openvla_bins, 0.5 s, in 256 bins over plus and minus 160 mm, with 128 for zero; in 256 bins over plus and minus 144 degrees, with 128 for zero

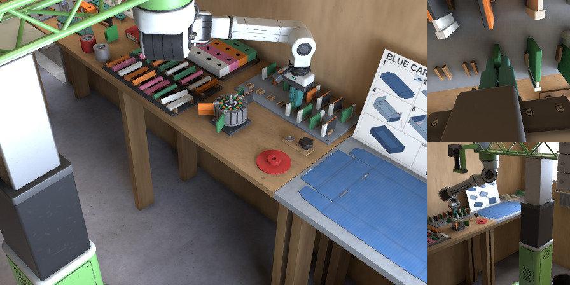R 273 -136 1870, 1 75 66, 68 47 -56, 7. Base. Camera 1161, -1 -76 -65

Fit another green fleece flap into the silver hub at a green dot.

122 107 108 128 129 129 0 128 128 128
